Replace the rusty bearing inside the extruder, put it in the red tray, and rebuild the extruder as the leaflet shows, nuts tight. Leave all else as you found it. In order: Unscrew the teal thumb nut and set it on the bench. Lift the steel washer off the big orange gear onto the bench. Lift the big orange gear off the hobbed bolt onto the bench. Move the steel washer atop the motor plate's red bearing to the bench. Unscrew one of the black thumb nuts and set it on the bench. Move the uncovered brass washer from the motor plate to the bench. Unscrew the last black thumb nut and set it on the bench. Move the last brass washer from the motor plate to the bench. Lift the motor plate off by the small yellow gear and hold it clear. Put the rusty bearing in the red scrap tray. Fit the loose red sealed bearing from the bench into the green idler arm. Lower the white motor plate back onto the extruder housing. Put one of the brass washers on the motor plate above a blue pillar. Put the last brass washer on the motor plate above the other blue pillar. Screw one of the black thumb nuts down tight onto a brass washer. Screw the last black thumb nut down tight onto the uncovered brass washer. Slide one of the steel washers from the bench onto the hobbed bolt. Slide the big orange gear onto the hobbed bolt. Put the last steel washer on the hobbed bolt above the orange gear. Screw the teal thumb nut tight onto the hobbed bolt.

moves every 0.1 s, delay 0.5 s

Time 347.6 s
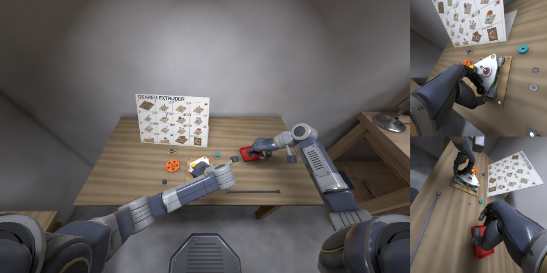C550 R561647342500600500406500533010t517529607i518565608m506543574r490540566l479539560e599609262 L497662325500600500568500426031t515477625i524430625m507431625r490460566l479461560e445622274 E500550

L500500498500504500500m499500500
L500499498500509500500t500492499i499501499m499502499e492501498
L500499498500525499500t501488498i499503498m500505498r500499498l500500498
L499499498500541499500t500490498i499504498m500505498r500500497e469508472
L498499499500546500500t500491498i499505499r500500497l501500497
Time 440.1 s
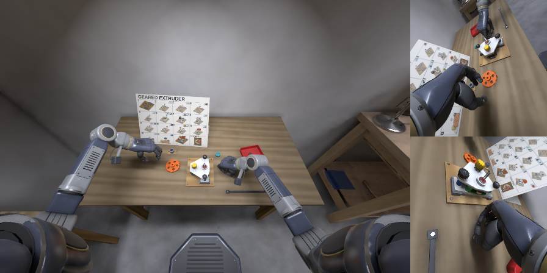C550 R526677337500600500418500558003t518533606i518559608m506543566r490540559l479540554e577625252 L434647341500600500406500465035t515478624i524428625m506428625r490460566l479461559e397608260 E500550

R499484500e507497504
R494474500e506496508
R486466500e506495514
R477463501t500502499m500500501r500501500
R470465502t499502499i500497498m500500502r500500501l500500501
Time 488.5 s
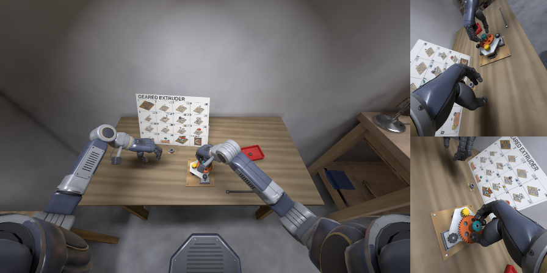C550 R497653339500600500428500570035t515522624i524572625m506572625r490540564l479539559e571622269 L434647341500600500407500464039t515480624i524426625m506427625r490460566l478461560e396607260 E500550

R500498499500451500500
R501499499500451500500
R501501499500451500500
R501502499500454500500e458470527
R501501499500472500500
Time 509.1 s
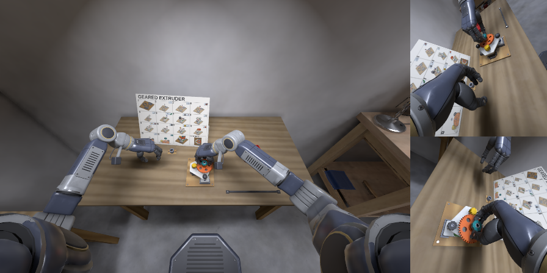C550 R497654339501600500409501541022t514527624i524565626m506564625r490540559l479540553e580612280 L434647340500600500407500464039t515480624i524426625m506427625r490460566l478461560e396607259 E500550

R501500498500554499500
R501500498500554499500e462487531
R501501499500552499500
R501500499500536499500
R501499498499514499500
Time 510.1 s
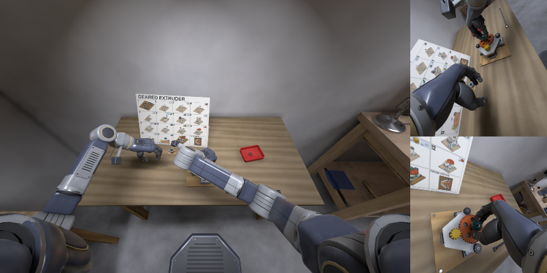C550 R498654339499600501569500572022t514527624i524565625m506564625r490542556l478542551e548618283 L434647340500600500407500464039t515480624i524426625m506427625r490460566l478461560e396607259 E500550

R501500499500498500500t500499500i500501500m500501500r500499500
R501500499500496500500t500498500i500502500m500502500r500499500
R501499498500490500500t500497500i500503500m500504500
R501498498500473500500t500496500i500505500m500506500l500500501
R501497499500457500500m500506500r500498503l500499503e534510482
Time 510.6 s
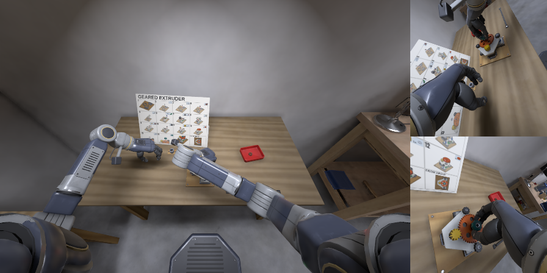C550 R498654339500600500571500571022t515527624i524565625m506564625r490542556l478542551e547617283 L434647340500600500407500464039t515480624i524426626m506427625r490460566l478461560e396607259 E500550

R501497499500451500500t501498500r500499506l501497504
R501498500500451500500r500499505l500499504
R501499500500450500500l500500502e530503481
R501499500500450500500r500500502l500500502
R501499500500450501500r500500502e530490504
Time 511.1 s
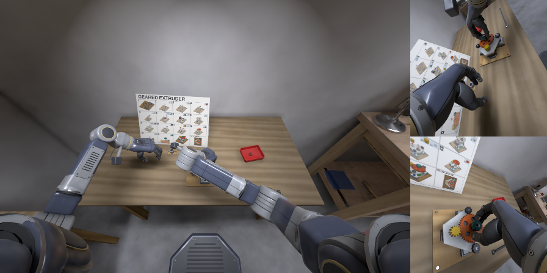C550 R498654339500600500554500584030t514523624i524569625m506568625r490542556l478542551e552619280 L434647340500600500407500464039t515480624i524426625m506427625r490460566l478461560e396607259 E500550

R500499500500450501500r500500502l501500502
R501500499500450500500r500500502
R501500499500450500500r500500502l500500502
R501499499499450500500r500500502l500500502
R500499499499450500500
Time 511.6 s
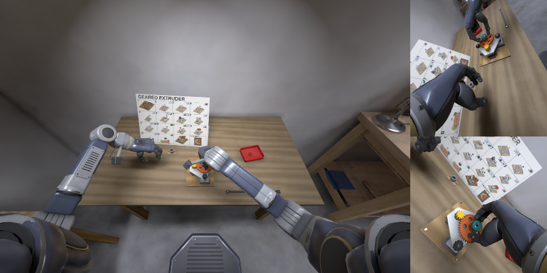C550 R497654339501600500463501593035t515522624i524572625m506572625r490540562l478540556e569622270 L434647341500600500407500464039t515480624i524426625m506427625r490460566l478461560e396607260 E500550

R500499499499450501500l501500501
R500498498500450501500
R500498498500449501500
R500499499500449500500
R501501500500450500500e453470530
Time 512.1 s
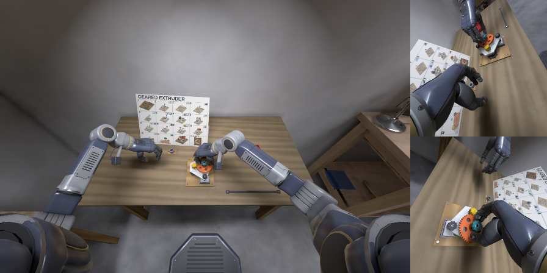C550 R497654339501600500403501524035t515522624i524572625m506572625r490540565l478539559e580609284 L434647340500600500407500464039t515480624i524426625m506427625r490460566l478461560e396607259 E500550

R501502500500455500500
R501500500500474500500
R502500498500492500500
R503500498
hold
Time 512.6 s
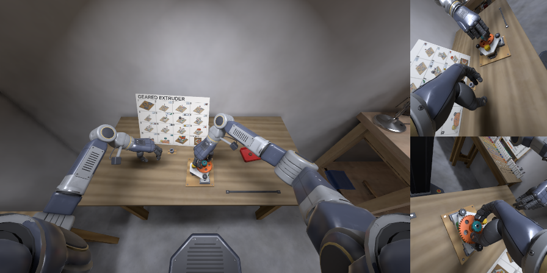C550 R497654338500600500425500434035t515522624i524572625m506572625r490540566l479539560e566596303 L434647340500600500407500464039t515480624i524426625m506427625r490460566l478461560e396607259 E500550

hold
Rt500501500i499499500m500499500
Rt500505500i499495500m500495500
Ri500495500
R502499499501501500500t500505500i500495500m500495500
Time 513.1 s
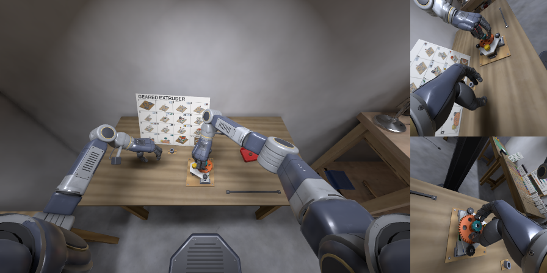C550 R498654338500600500459500409035t515522624i524572625m506572625r490540566l479539560e554589308 L434647340500600500407500464039t515480624i524426625m506427625r490460566l478461560e396607259 E500550

R502499499500503500500t500504500i500495500m500495500
R501500499500504500500t500499500i500499500m500495500
R500499498500508500500t500503499i500499499m500499499
R500499498500524500500t501509498i500497499m500499499r500500498l500500499
R501500498500541500500t501514497i499495499m500497498r500500497l500500497e541520481
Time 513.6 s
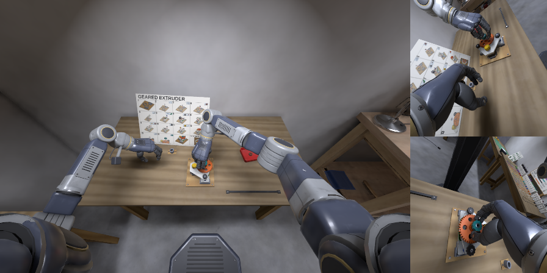C550 R498654339500600500458500409028t515525624i524568625m506568625r490540566l479539560e554589308 L434647340500600500407500464039t515480624i524426625m506427625r490460566l478461560e396607259 E500550

R501499498501549501500t502512497m500495498r500500497
R501498498501550501500i499494498m500494498r500500497l501500497
R500498499500550501500r500500497e532524467
R499498499500550500500r500500497l501501498
R500498500500550500500i499494499r500500497l500500498
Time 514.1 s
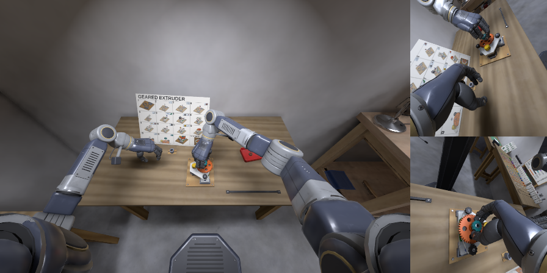C550 R498654338501600500441501419024t514526624i524565625m506566625r490540566l479539559e560592306 L434647340500600500407500464039t515480624i524426625m506427625r490460566l478461560e396607259 E500550

R500498500500550501500
R500498500500550501500t503511497r500501497l500500498
R501499500500550500500
R501499500500550500500
R501499499500550500500r499501499l500501499
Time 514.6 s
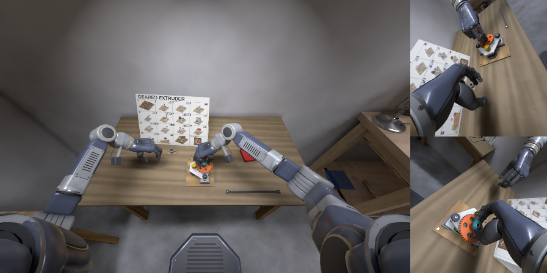C550 R497654339501600501400501500022t514528624i524565625m506566625r490540561l479540555e579606289 L434647340500600500407500464039t515480624i524426625m506427625r490460566l478461560e396607259 E500550

R501499498500551499500e469510498
R501500498500551499500
R501500498500550499500r500501499l500501499
R501500498500550499500e465491528
R501500499500551499500
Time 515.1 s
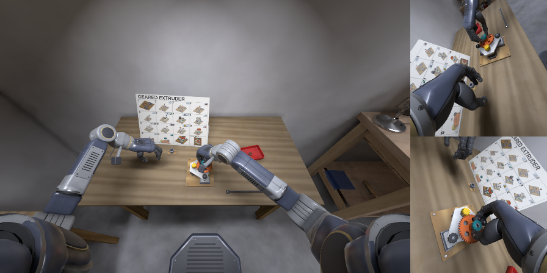C550 R497654339499600500442500581022t515527624i524565626m506565625r490541557l479540552e575619273 L434647340500600500407500464039t515480624i524426625m506427625r490460566l478461560e396607259 E500550

R501500499499547499500
R501500498499529499500
Rt504512497r500501500
R501500498500502499500
hold
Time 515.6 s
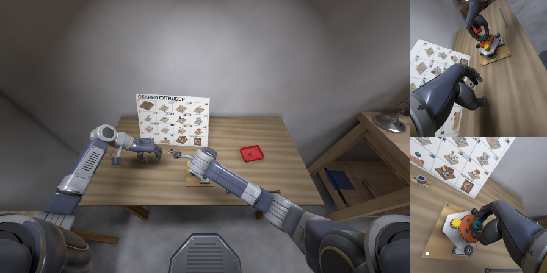C550 R498654339499600501533500594022t515528624i524565626m506565625r490542556l478542551e558621277 L434647340500600500407500464039t515480624i524426625m506427625r490460566l478461560e396607260 E500550

hold
R501500499499499500500t502509499i499495499m500497499
R501500499499498500500t500503500i500498500m500499500
R501499499500496500500t500499500i500501500m500501500
R501499498500491500500t500498500i500502500m500502500
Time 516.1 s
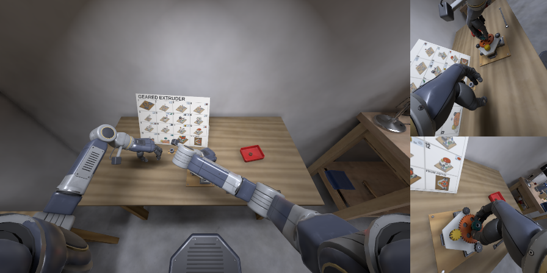C550 R498654339500600501571499570022t516527624i524565626m506565625r490543556l478542551e547617283 L434647340500600500407500464039t515480624i524426625m506427625r490460566l478461560e396607259 E500550

R501498499500474501500t500497500i500503500m500503500e523506491
R501497499500456501500t500496500i500504500m500504500
R502498499500448500500i500506500m500505500r500498503l501498502
R501499499500447500500i499504500r500497504l500499503e536507476
R501498500500447500500r500498506l501498506
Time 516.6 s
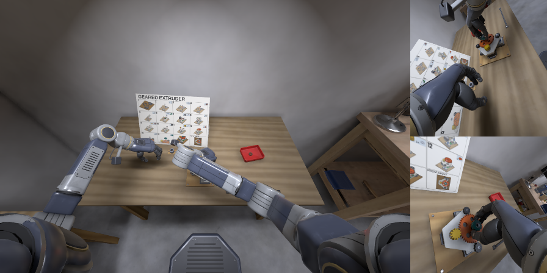C550 R498654339501600500569499573024t516526625i525565626m506566625r490543556l478542551e548617283 L434647340500600500407500464039t515480624i524426625m506427625r490460566l478461560e396607259 E500550

R500499500501447500500e532495494
R500499500501447500500t499500500l500500502
R501499500500447500500r500500502l500500502
R501499499499448500500r500500502
R501500499499450500500r500500502
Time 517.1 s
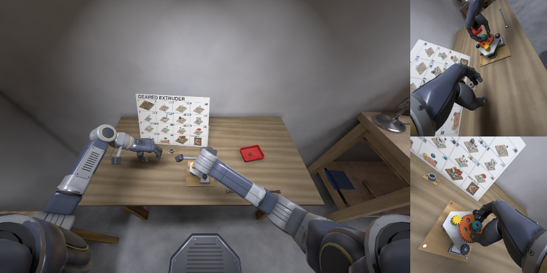C550 R497654339500600500498500600035t516522625i524572626m506572625r490541559l478540553e564622273 L434647340500600500407500464039t515480624i524426625m506427625r490460566l478461560e396607260 E500550

R501500499499450501500r500500502l500500501
R500498499499449501500l500500501
R500498499500448501500
R500498499500447500500
R500500499500447500500
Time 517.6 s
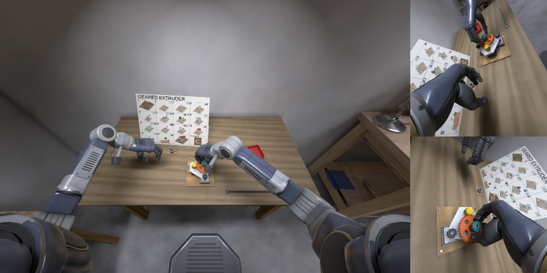C550 R497653339501600500415501552036t515522625i524572626m506572625r490540564l479539558e580613279 L434647340500600500407500464039t515480624i524426625m506427625r490460566l478461560e396607260 E500550

R501502500500449501500e454471532
R501501499500465501500
R501499499
R502500499500498500500
hold
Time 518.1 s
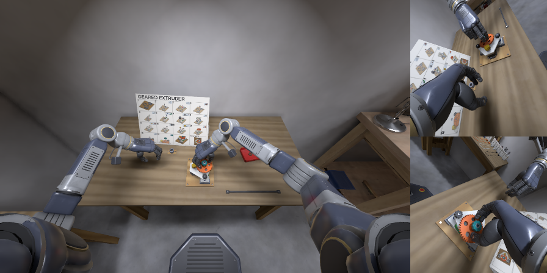C550 R498654339501600500409501459036t515522625i524572626m506572625r490540566l478539559e573599298 L434647340500600500407500464039t515480624i524426625m506427625r490460566l478461560e396607259 E500550

hold
Rt500503500i500496500m500498500
R501500499501501499500t500506500i500493500m500495500
R501499499501502499500i500493500
R501499498500502500500t500505500i500493500m500495500
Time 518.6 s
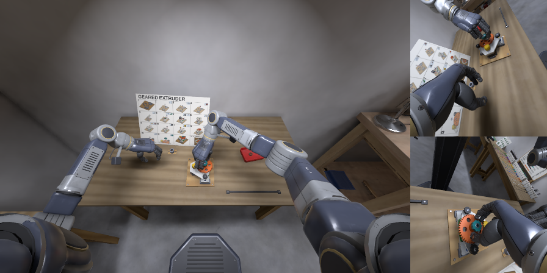C550 R498654339500600500441500419036t515522625i524572626m506572625r490540566l478539559e560591306 L434647340500600500407500464039t515480624i524426625m506427625r490460566l478461560e396607259 E500550

R501499498500504501500t501500500i500498499m500495500
R501499498500508501500m500495500
R500499498500523500500t500504499i500496499m500500499
R500499498500538500500t500510498i500494499m500499499r500500499l501500499
R501499499500545500500t501512497i499494499r500500497l501500497e536521473
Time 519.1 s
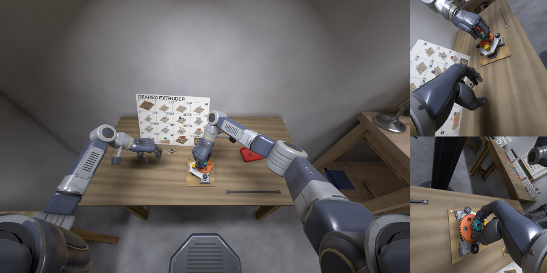C550 R498654339501600501440501420026t515526625i524567626m506568625r490540566l478539559e561592306 L434647340500600500407500464039t515480624i524426625m506427625r490460566l478461560e396607259 E500550

R501499499500547500500m500497499
R501499499500547500500i499494499r500500497l501500497
R500498499500546501500t503509498i499493498m500496498r500500497
R500498499500546500500t503510498i498492498r500500497l500500498
R500499500500546500500t503511498i498492498m500495499r500500497l500500498
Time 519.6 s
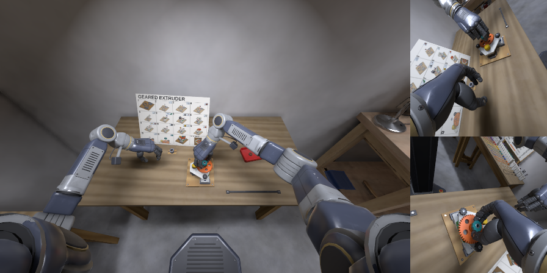C550 R497654338500600500416501445024t514526625i524564626m506566625r490540566l479539559e570597300 L434647340500600500407500464039t515480624i524426625m506427625r490460566l478461560e396607259 E500550

R501500499501547500500t503512497m500495499r500500497l500500498
R502500498501544500500t504513497l500501498
R502500499500527500500m500496498r500501498l500501498e489512488
hold
R502500500500502499500t504511498l500501499
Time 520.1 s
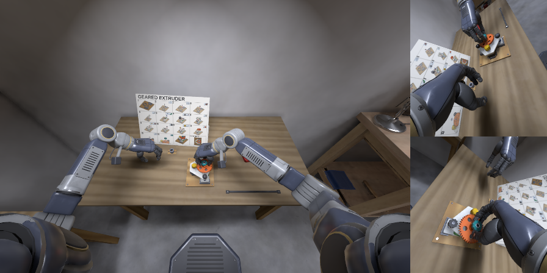C550 R497654339501600500405501530022t514527624i524564626m506565625r490540561l479539555e582609284 L434647340500600500407500464039t515480624i524426625m506427625r490460566l478461560e396607259 E500550

Rt504512497r499501499
Rl500501499
Rr500501499
Rr500502499
R501500499500499500500t502506499i499496499m500498499r500501500
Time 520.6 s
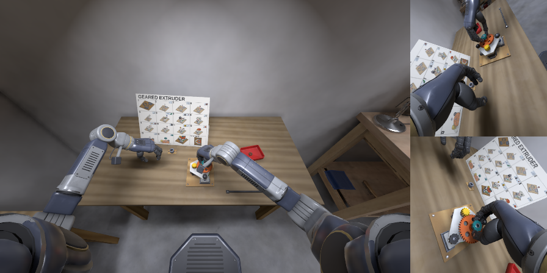C550 R498654339500600500438499578022t514527624i524564626m506565625r491540557l479540552e577618274 L434647340500600500407500464039t515480624i524426626m506427625r490460566l478461560e396607260 E500550

R501500499500498500500t500499500i500499500m500499500r500499501
R501500499500497500500t500499500i500502500m500501500
R501500499500495500500t500498500i500503500m500503500
R500499499500487500500t500497500i500504500m500504500
R500497499500474500500t501494500i500508500m500507500r500500502l500499502
R500497499500465500500t501496500i499506499m500504500r500499504l500499503
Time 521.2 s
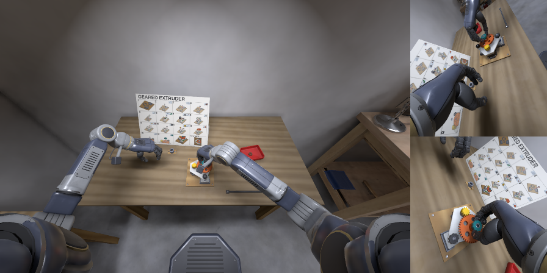C550 R498654339500600500438500578022t514527624i524564626m506565625r490542556l478542551e577618274 L434647340500600500407500464039t515480624i524426625m506427625r490460566l478461560e396607260 E500550

R500498499500462500500t501498500i499503499l501497504
R501499499500462500500r500500506l501499505
R501501499500462501500
R500501498500470501500t500501500l500500503
R500500498500486501500r500500502
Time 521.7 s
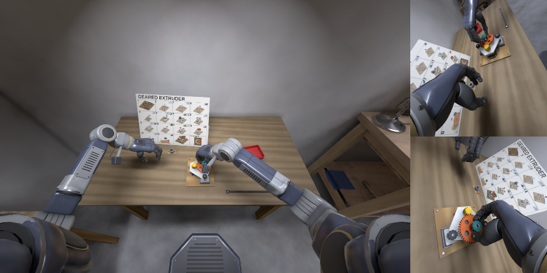C550 R497654339501600500421500562032t514523625i525570626m506570625r490541557l478541551e581614278 L434647340500600500407500464039t515480624i524426625m506427625r490460566l478461560e396607260 E500550

Rl500500502
R501500499500500500500
R501499499
R501499499t500506500i500496500m500495500
R501500499
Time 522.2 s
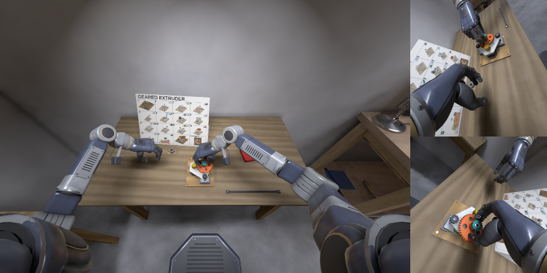C550 R497654339500600500400500499036t515521625i524573625m506572625r490541565l479539558e581604290 L434647340500600500407500464039t515480624i524426625m506427625r490460566l478461560e396607259 E500550

R501500499500501500500t500505500i500496500m500495500
Rt500505500i500496500m500495500
R500500498500502500500t500500499i500496500m501500500
Ri500495500m500501500
R501500499500503500500t501512497i500497499m500495498
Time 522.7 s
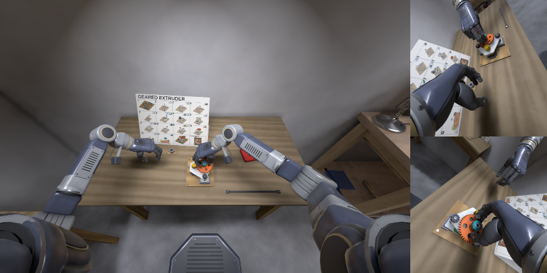C550 R498654339500600500400500496033t515523625i524572625m506571625r490540566l479539560e580604291 L434647340500600500407500464039t515480624i524426625m506427625r490460566l478461560e396607259 E500550

R501499499500506500500t503531489i498489496m499486494r500500497l500500498
R501499499500508500500t505537485i498485494m499483493l501500497
R501499499500510500500i498484495m499482493r500500497e505501496
R500499499501512500500t505533486r500500497l501501498
R500499499501512500500i497484494m499482492l500500498
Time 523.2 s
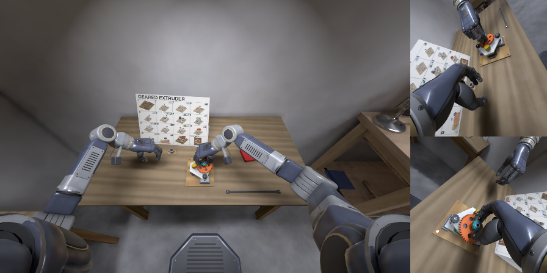C550 R497654339500600500400500499026t515526624i524566626m507567625r490540566l479539560e580604290 L434647340500600500407500464039t515480624i524426625m506427625r490460566l478461560e396607259 E500550

R500499498500512500500t506536484i496482494m499481491r500500497l500500498
R501499499500512500500t508540480i496481492m499479489r500500497l500500498
R501500500500513500500t510544476i496479491m500477488l500501498
R501500500500513500500t512544475i497478491m501476488r500501497l500501498
R501499500500512500500l500501498
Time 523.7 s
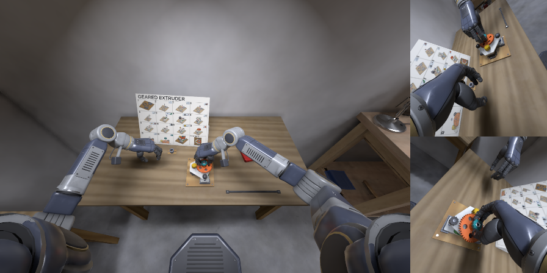C550 R498654339500600500401500515020t514530624i525565625m506566625r490540562l479540556e583605288 L434647340500600500407500464039t515480624i524426625m506427625r490460566l478461560e396607259 E500550

R501499499500512500500r499501498l500501498
R500499499501510500500
Rt513543476i494478491m504479489r499502499
hold
Ri494475489
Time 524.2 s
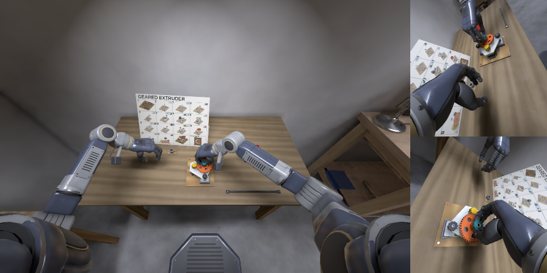C550 R498655339500600500407500538019t510531623i524564624m505565625r491541558l479541553e583609283 L434647340500600500407500464039t515480624i524426625m506427625r490460566l478461560e396607260 E500550

hold
R500499500500503500500
R500499500500506500500
R500499500500507500500
hold
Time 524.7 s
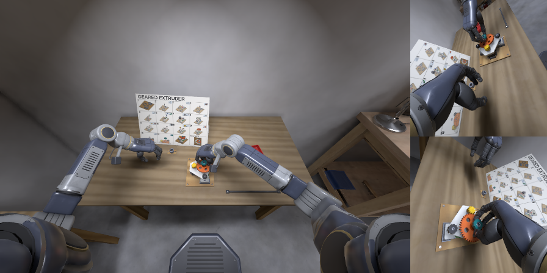C550 R498655339500600500413500550016t511532623i524566625m499561623r490543556l478542551e583611281 L434647340500600500407500464039t515480624i524426625m506427625r490460566l478461560e396607260 E500550

hold
R500499500501506500500e499501499
R500499500501511500500
R500499500500508500500
hold
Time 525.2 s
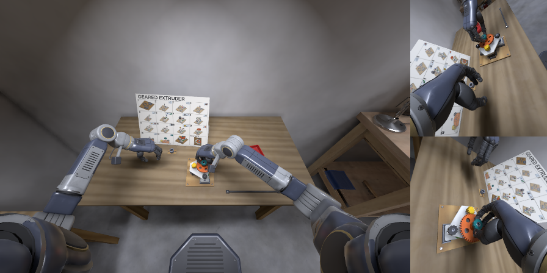C550 R498655339500600500417500555017t512532623i522567625m499561623r490543556l478542551e582612280 L434647340500600500407500464039t515480624i524426625m506427625r490460566l478461560e396607260 E500550

Rt512542477i498472488m506480489
R500499500501501500500
Ri494471487
Rt511541476i486473486m503486492
hold
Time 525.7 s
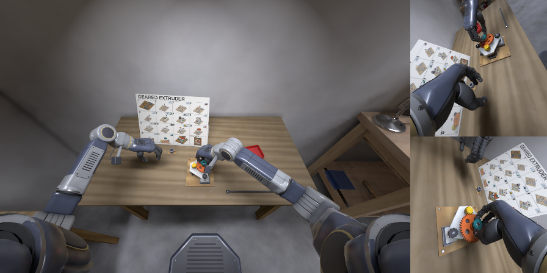C550 R498655339500600500423500563017t511532623i522567625m499561623r490543556l478542551e581613278 L434647341500600500407500464039t515480624i524426625m506427625r490460566l478461560e396607260 E500550

Ri496469486m503488493
Rt505530487i497479493m501492496
R498500497500498500500t500508498i500495499m499498499
R497499496500496500500t498499500i501501500m498501500
R497499497500495500500t499498500i500503500m499502500
